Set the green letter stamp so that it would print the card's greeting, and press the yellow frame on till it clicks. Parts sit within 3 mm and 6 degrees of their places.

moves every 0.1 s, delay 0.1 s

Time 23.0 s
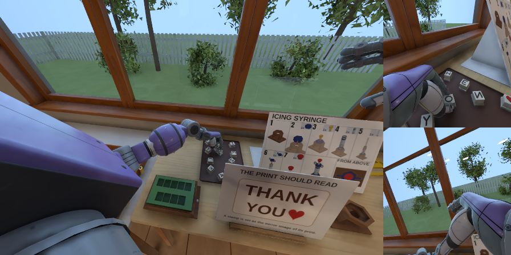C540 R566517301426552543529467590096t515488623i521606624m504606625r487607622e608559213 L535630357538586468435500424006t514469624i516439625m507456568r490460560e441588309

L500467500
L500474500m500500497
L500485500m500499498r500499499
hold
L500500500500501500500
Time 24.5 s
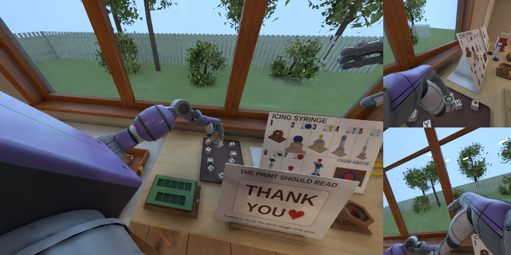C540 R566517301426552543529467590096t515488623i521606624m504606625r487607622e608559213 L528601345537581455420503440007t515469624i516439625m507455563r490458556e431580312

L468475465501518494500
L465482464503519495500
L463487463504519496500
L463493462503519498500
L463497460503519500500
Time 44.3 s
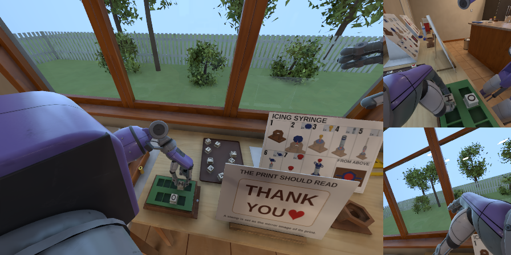C540 R566517301426552543529467590096t515488623i521606624m504606625r487607622e608559213 L489621307491587452401498515007t516468624i516438625m506455563r490457556e411582293

Lt502483494i502516494
Lt500498500i500502500
Lt500501500i500499500
Lt500502500i500499500
Lt500502500i500499500
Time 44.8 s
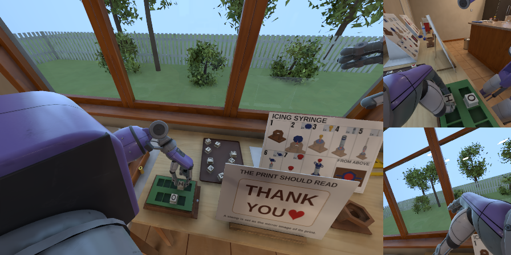C540 R566517301426552543529467590096t515488623i521606624m504606625r487607622e608559213 L489621307491587452401497515010t515470624i516436626m506455563r490457556e411582293

Lt500502500i500498500
Lt500506500i500494500m500500502r500501503
Lm500501506r500501505
Li500497500r500501505
Lt500501500m500500506r500501506
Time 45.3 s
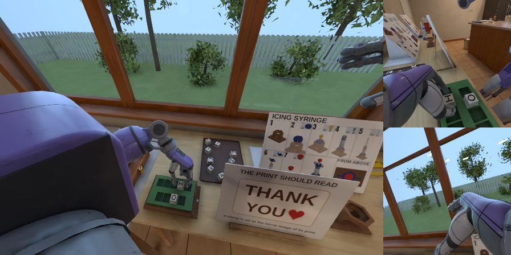C540 R566517301426552543529467590096t515488623i521606624m504606625r487607622e608559213 L489621307491587452401497515018t515476624i516430626m506456567r490458560e411582293

L500499500m500500506r500501505
L500495500i499500500m500500502
L500491501m500500502
L499486502m500500502r500500501
L497483506
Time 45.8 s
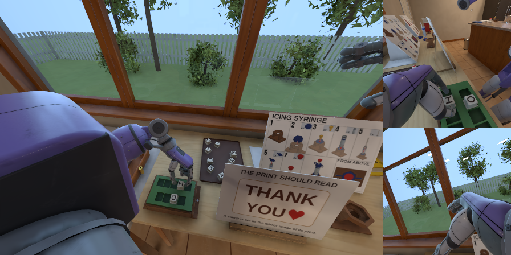C540 R566517301426552543529467590096t515488623i521606624m504606625r487607622e608559213 L488619308491587452401497515019t515477624i515429626m507457573r490459565e411581294

L494481512
L492481515
L492482515
L494486511
hold
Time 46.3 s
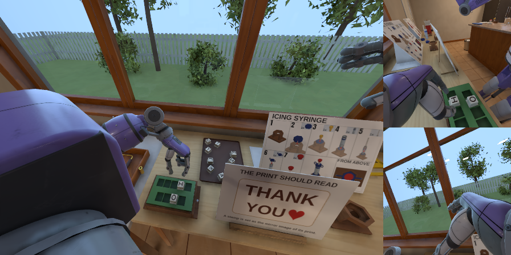C540 R566517301426552543529467590096t515488623i521606624m504606625r487607622e608559213 L485609314491587452401497515019t515477624i515429626m507457574r490459566e409577297

hold
L500500500
hold
L502496501
L508489502499497500500
L518489506498493499500
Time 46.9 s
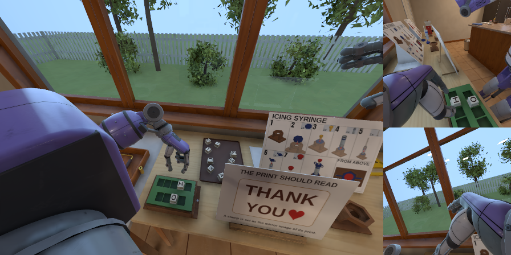C540 R566517301426552543529467590096t515488623i521606624m504606625r487607622e608559213 L485607315491587452401497515019t515477624i515429626m507457574r490459566e410576299

L533500511497488498500
L544511516496484498500
L547515520496482498500
L546516522496481497500
L546518520495481498500
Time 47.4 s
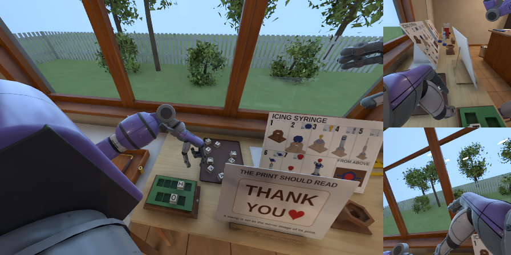C540 R566517301427552543529467590096t515488623i521606624m504606625r487607622e608559213 L504609321505584446400500491019t515477624i515429626m507457574r490459566e419582303

L544520516495482499500
L539520513495484499500
L529520509497488499500
L517519505498493500500
L507515502
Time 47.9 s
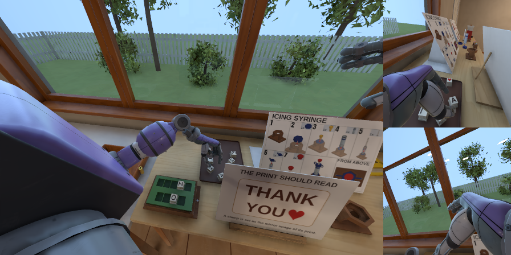C540 R566517301427552543529467590096t515488623i521606624m504606625r487607622e608559213 L524618328521579442406500466019t515477624i515429626m507457574r490459566e433590303

hold
hold
hold
hold
L508504494500499499500
L516509489
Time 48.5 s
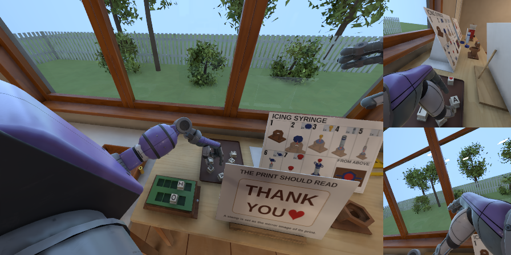C540 R566517301426552543529467590096t515488623i521606624m504606625r487607622e608559213 L525621328521579443407499464019t515477624i515429626m507457574r490459566e435592302

L519517486
L516520490
L509520493
L503516497
L500512500
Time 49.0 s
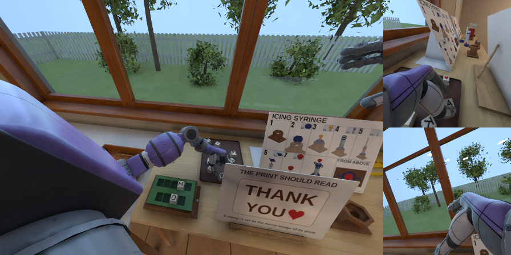C540 R566517301426552543529467590096t515488623i521606624m504606625r487607622e608559213 L532629323522579443407500464019t515477624i515429626m507457574r490459566e440596299

L500509500
L500505500
L500502500
hold
Lt500498500i500504500
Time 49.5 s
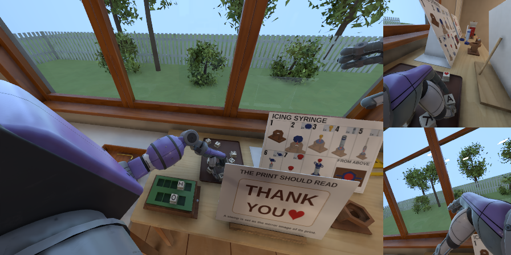C540 R566517301426552543529467590096t515488623i521606624m504606625r487607622e608559213 L532633323522579443407500464019t515477624i515429626m507457574r490459566e440596298

Lt500492500i501510500
Lt500489500i501511500
Lt501492499i501508498m500500499r500500499
Lt502482494i503518493m500500497r500500497
Lt503472489i505528487
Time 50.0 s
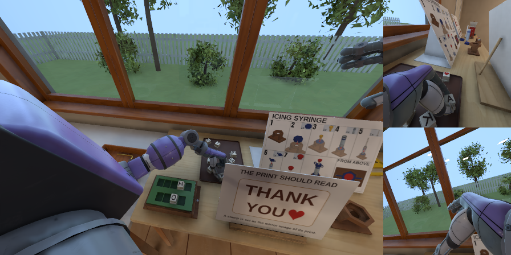C540 R566517301426552543529467590096t515488623i521606624m504606625r487607622e608559213 L532633323522579443407500464010t515471625i515437626m507456574r490459565e440596298

L500499500t503471488i505528487m500500497r500500497
L500496500t503470488i505529487m500500497r500500497
L500492500m500500497
L500483500m500500497r500500497
L500475500m500500497
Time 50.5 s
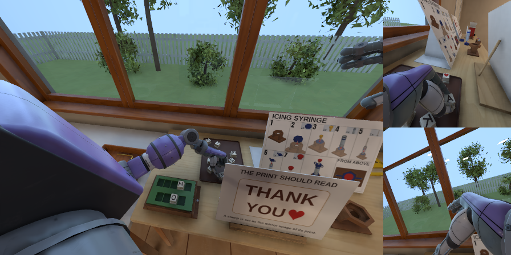C540 R566517301426552543529467590096t515488623i521606624m504606625r487607622e608559213 L532631323522579443407500464008t515470624i516437625m507456569r490459561e440596298

L500468501m500500497r500499497
L500469500
L500480500m500500497r500499498
hold
L500499500
